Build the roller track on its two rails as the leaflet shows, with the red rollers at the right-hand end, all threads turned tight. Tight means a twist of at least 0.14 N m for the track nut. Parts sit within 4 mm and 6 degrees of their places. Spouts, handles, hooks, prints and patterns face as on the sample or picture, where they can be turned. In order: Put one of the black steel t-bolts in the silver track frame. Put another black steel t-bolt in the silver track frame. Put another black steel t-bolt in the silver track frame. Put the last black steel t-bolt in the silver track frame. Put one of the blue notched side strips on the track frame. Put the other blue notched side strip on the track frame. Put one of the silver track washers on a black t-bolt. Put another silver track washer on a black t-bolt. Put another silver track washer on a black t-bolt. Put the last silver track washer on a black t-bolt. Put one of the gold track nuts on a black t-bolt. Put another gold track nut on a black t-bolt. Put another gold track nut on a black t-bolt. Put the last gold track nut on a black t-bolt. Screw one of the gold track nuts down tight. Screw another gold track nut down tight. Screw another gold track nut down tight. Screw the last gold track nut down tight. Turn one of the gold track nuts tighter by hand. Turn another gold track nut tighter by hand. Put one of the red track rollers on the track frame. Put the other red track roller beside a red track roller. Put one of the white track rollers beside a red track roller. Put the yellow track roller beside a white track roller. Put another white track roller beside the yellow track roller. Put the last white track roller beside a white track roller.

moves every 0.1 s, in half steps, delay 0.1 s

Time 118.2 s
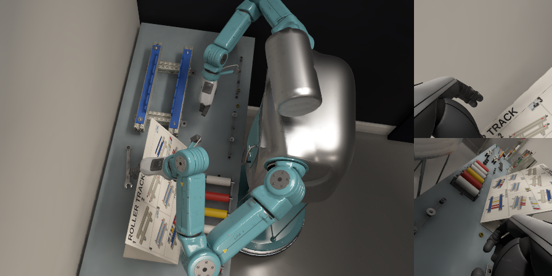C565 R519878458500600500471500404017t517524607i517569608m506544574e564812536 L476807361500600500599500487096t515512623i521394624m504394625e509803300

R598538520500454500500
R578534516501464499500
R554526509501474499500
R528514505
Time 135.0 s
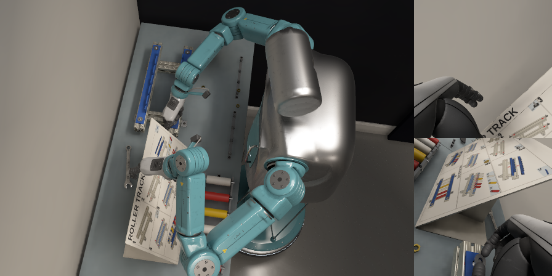C565 R484876439500600500439500420005t518532607i518559608m507544565e541826517 L476807361500600500599500487096t515512623i521394624m504394625e509803300

R500502500
R499502501
hold
R500500500
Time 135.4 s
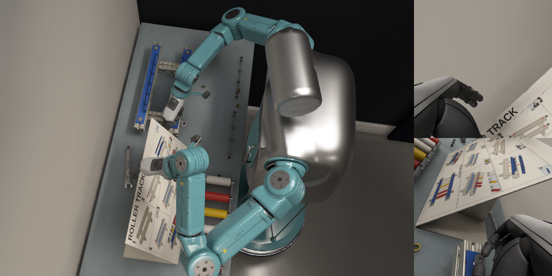C565 R484877439500600500439500420005t518532607i518559608m507544565e541826517 L476807361500600500599500487096t515512623i521394624m504394625e509803300

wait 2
R500504500
R500508500
R500508500
R500506500
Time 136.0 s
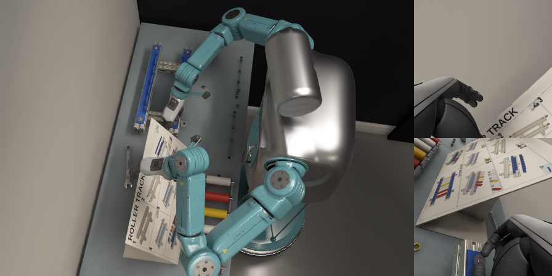C565 R484877439500600500439500421005t518532607i518559608m507544565e541826517 L476807361500600500599500487096t515512623i521394624m504394625e509803300

hold
Rt499502498i501496498m500501499
hold
hold
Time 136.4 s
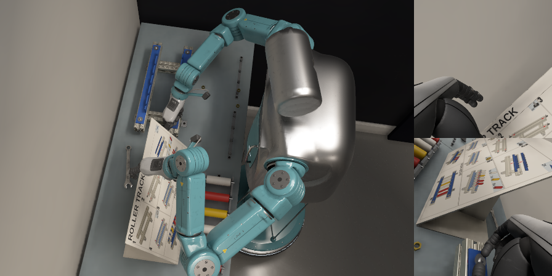C565 R484878439500600500439500421005t518532607i518559608m507544565e541827517 L476807361500600500599500487096t515512623i521394624m504394625e509803300

Rt499501499i500498499
Rt501500500i499500500m500499501
Rt501499500i500501500
Rt501498500i500502500
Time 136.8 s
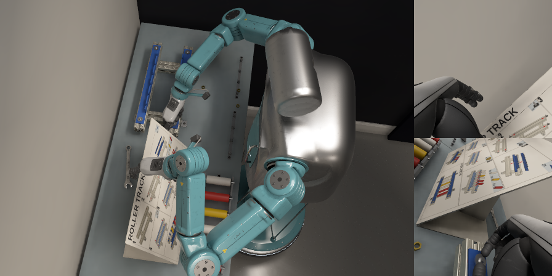C565 R484878439500600500439500421005t517532606i518560608m507545564e541827517 L476807361500600500599500487096t515512623i521394624m504394625e509803300

Rt500497500i500502500
Rt499494501i499506500m500500502
Rt499494500i499507499m500500505
Rt499497500m500500506
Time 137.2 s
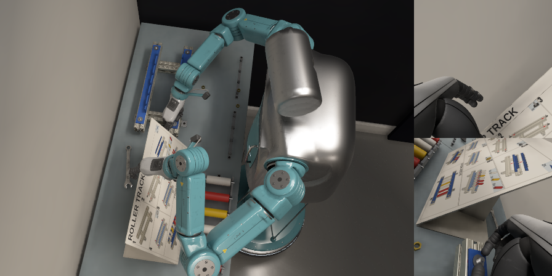C565 R484878439500600500439500421010t518528607i518563608m507544566e541827517 L476807361500600500599500487096t515512623i521394624m504394625e509803300

Ri500503500m500500506
hold
Rm500500503
hold
